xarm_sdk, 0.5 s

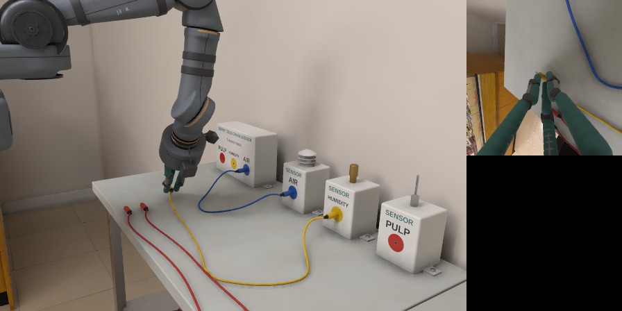R 511 156 38, 7 63 -77, 82 -48 -32, 15. Base. Camera 133 -790 403, 49 83 -27, 86 -51 1
arm.set_servo_cartesian([510.6, 155.8, 37.8, -157.5, -33.3, 46.7])
arm.set_gripper_position(98)
base.move(0.0, 0.0, 0.0)

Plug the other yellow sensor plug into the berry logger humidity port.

arm.set_servo_cartesian([549.6, 176.5, 74.9, -150.7, -32.7, 24.3])
arm.set_gripper_position(52)
base.move(-0.1, 0.0, 0.0)
